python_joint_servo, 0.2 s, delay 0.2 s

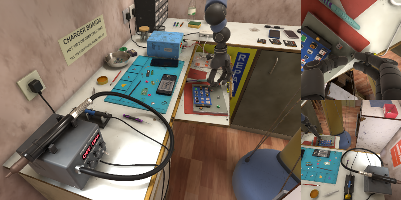R joints 74 75 -122 126 -48 -19 -63, 369 -402 794, -9 17 -98, -97 -24 5, 14, tips 0 -19 159, 15 17 160, -15 17 161. Torso joints 852. Base. Camera 943 228 1382, -21 -72 -66, -95 31 -4
arm.servo_j([1.294, 1.311, -2.124, 2.197, -0.843, -0.327, -1.099])
arm.gripper.move(0.014)
arm.move_thumb(0.000, -0.019, 0.159)
arm.move_index(0.015, 0.017, 0.160)
arm.move_middle(-0.015, 0.017, 0.161)
torso.move(0.852)
base.move(0.000, 0.000, 0.000)

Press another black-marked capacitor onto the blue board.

arm.servo_j([1.303, 1.326, -2.115, 2.213, -0.860, -0.323, -1.079])
arm.gripper.move(0.008)
arm.move_thumb(0.000, -0.015, 0.157)
arm.move_index(0.015, 0.014, 0.158)
arm.move_middle(-0.015, 0.014, 0.159)
